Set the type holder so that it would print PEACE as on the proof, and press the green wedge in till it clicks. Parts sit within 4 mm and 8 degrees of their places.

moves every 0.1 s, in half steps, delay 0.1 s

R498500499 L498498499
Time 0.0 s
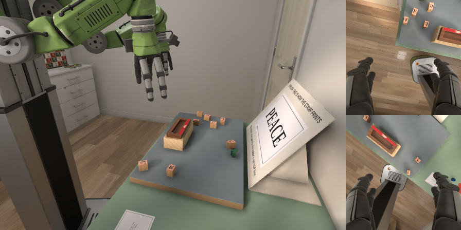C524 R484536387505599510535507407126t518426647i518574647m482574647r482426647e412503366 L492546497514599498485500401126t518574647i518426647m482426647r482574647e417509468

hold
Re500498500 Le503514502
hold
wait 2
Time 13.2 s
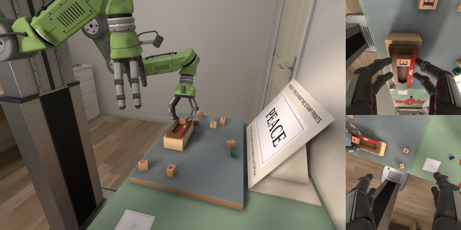C524 R475536372507599508502507400126t518426647i518574647m482574647r482426647e400503377 L511586438488593466595500468049t518532647i518467646m482468646r482532646e442532469

L534462479500488500500
L562470461500478500500
L587486448498470499500
L598504441498464499500
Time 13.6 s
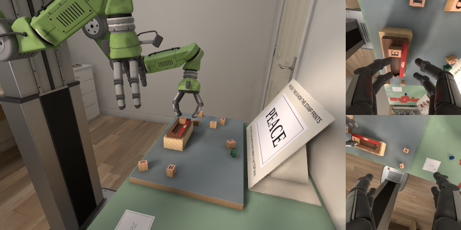C524 R475536372507599507502507400126t518426647i518574647m482574647r482426647e400503377 L518580434491593465597500476049t518532647i518467646m482468646r482532646e448530468

L602512438498460499500
L601514436498456499500
L600514437497456498500
L599516439498458496500
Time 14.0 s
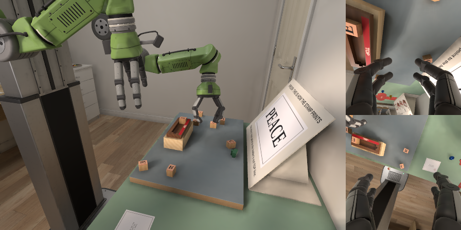C524 R476536372507599507502507400126t518426647i518574647m482574647r482426647e400503377 L538582421500593463600502503049t518532647i518468646m482468646r482532646e464526463

L589526447498464496500
L575536455500470496500
L546540472500480496500
L519534488500490496500
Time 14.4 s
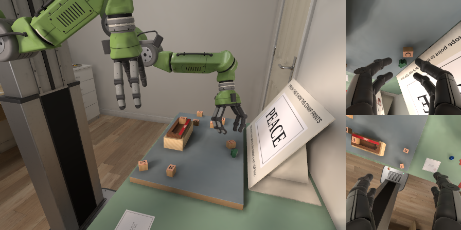C524 R475536372507599507502507400126t518426647i518574647m482574647r482426647e400503377 L557587410509593463596502527049t518532647i518468646m482468646r482532646e478520456

L501522498499496497500
L496508502
hold
hold
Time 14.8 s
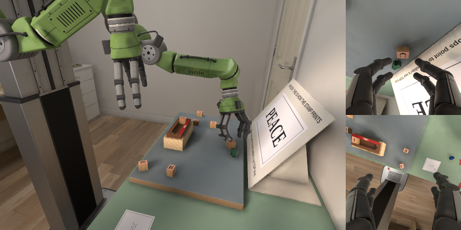C524 R475536372507599508502507400126t518426647i518574647m482574647r482426647e400503377 L560592408512593464595500532049t518532647i518468646m482468646r482532646e480519454

L498512499t500497500i500502500m500502500r500498500e507482497
L498524496t500495500i500505500m500504500r500496500
L497530498500498500500t500495500m500504500r500496500
L497526501i500505500m500504500r500496500
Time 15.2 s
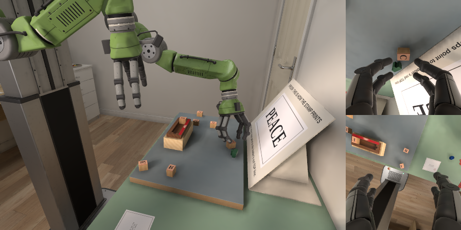C524 R475536372507599508502507400126t518426647i518574647m482574647r482426647e400503377 L560595408512592464595500532044t518529647i518469646m482470646r482530646e481516454

L496514502t500494498i500509498m500509498r500491498
Lt500499500i500501500m500501500r500499500
Li500499501m500499501r500501501
hold
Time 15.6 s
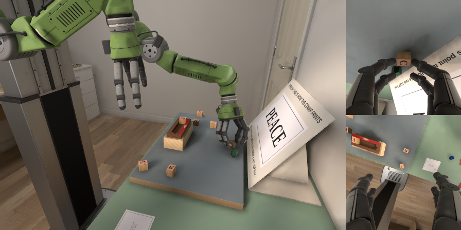C524 R476536372507599508502507400126t518426647i518574647m482574647r482426647e400503377 L559599408512593464595500532031t518524646i518477645m482477645r482523645e482516454

L498500499t500498500i500502500m500502500r500498500
Lt500495500i500505500m500505500r500495500
Li500505500m500505500r500495500
Lt500496500i500504500m500504500r500496500
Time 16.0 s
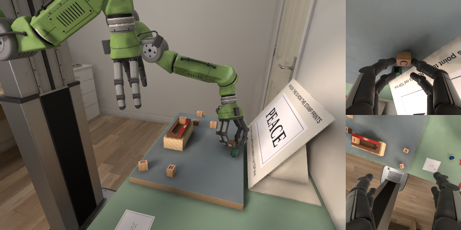C524 R475536372507599508502507400126t518426647i518574647m482574647r482426647e400503377 L559599408512593464595500532029t518522646i518477647m482477646r482523646e482516454

Lt500493498i500510497m500510497r500490497
Lt500485494i500522491m500521491r500479491
L497496501t500481492i500528488m500524489r500476489
L499482502t500485494i500523491m500512495r500488495
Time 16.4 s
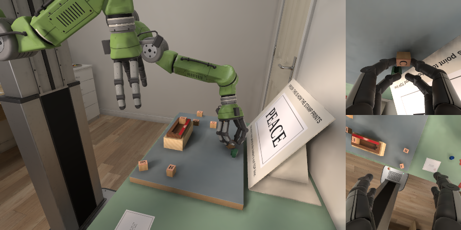C524 R475536372507599508502507400126t518426647i518574647m482574647r482426647e400503377 L559599408512593464595500532024t518520646i518479646m482493641r482507641e482516454

L496466502500496500500t500486495i500521492m500504499r500496499
L490456505500480500500t500488497i500517495m500501501r500499501
L477454511500462500500t500490497i500514495m500499501r500501501
L465456518500446500500t500492498i500511497m500496502r500503502
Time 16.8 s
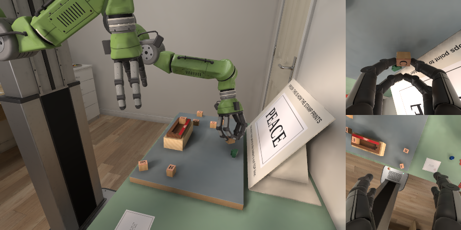C524 R476536372507599508502507400126t518426647i518574647m482574647r482426647e400503377 L558592409515593465591500541025t518520647i518479646m482493642r482507642e478518455

L457462523500438500500t500494498i500509498m500494502r500506502
L452474524500434500500t500495498i500507498m500493502r500507502
L454482525500434500500t500496499i500506499m500494502r500506502
L454488525500434500500t500497499i500505499m500495502r500505502
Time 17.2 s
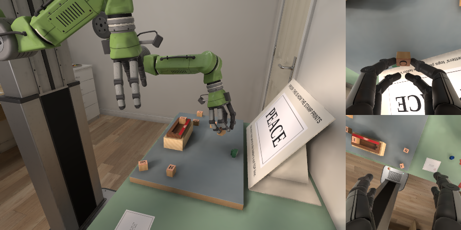C524 R475536372507599508502507400126t518426647i518574647m482574647r482426647e400503377 L549585414530592477561500579026t518520647i518479647m482486644r482514644e459526459

L456490525500432500500
L456492525500434500500
L456490525500434500500
L456490525500434500500
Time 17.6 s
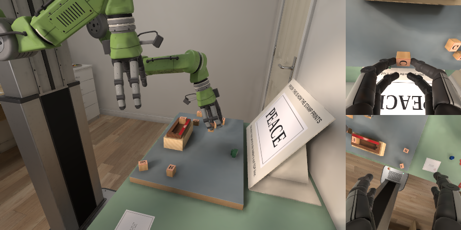C524 R475536372507599508502507400126t518426647i518574647m482574647r482426647e400503377 L542583419537592491525500597027t518521647i518478647m482483646r482516646e451527460

L457490523500434500500i500506498e478504501
L457490523500434500500t500496499m500501500e486504500
L459490524500432500500r500499500e490500496
L459490524500432500500e496496495
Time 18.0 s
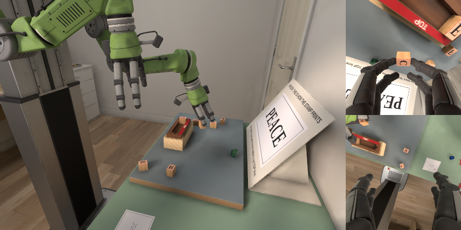C524 R475536372507599508502507400126t518426647i518574647m482574647r482426647e400503377 L532581425537592510472500596026t518521647i518479647m482484646r482516646e445528461

L456492525501434503500
L456490525501434503500
L455490526500434500500i500505499m500499500r500501500
L454490528500434500500t500497499i500504499r500502500
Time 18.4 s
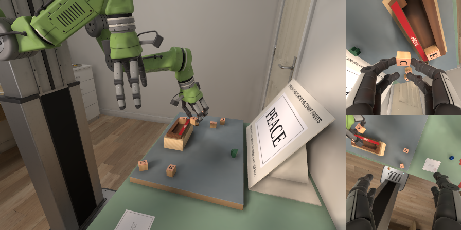C524 R475536372507599508502507400126t518426647i518574647m482574647r482426647e400503377 L524579431529592526432500574026t518521647i518479647m482484646r482516646e444526461

L453490530501434503500m500498500
L454492528501440503500
L457494528500448500500t500495498i500506498m500501499r500498499
L465500523500466500500t500494498i500509498m500504499r500496499
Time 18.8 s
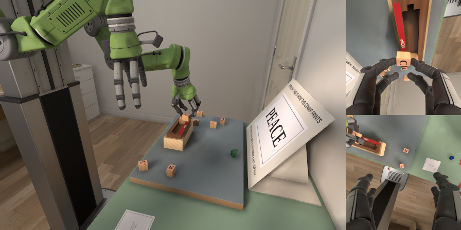C524 R475536372507599508502507400126t518426647i518574647m482574647r482426647e400503377 L515578436517592534410500543027t518521647i518478647m482482646r482517646e444525461

L473506516499482502500t500493498i500511497m500506498r500494498
Lt500492498i500513496m500507498r500494498
Li500511497m500504499r500496499
L497500501502500501500t500494498i500509497m500499500r500501500
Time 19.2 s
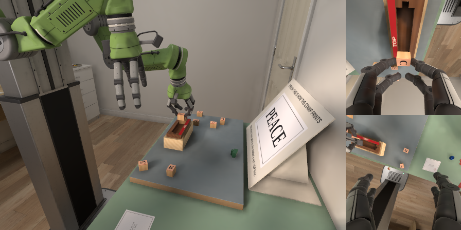C524 R475536372507599508502507400126t518426647i518574647m482574647r482426647e400503377 L511578439512593536405500532025t518520647i518479647m482489644r482511644e442524463

L497500501t500495498i500507497m500496501r500504501
Lt500496499i500506499m500495502r500505502
Lt500497499i500504499m500495502r500505502
L499508502t500496499i500506499m500498501r500502501
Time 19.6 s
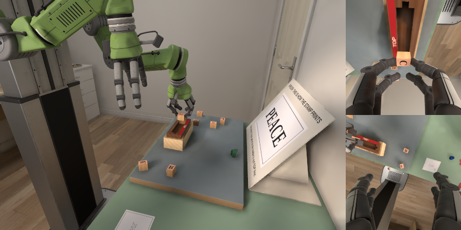C524 R476536372507599508502507400126t518426647i518574647m482574647r482426647e400503377 L511579439512592536405499532026t518521647i518478647m482485645r482515645e442524463

L500516504497500501500
L500520504
L501518503i500506498
L499518502t500497499i500505498m500499500r500501500
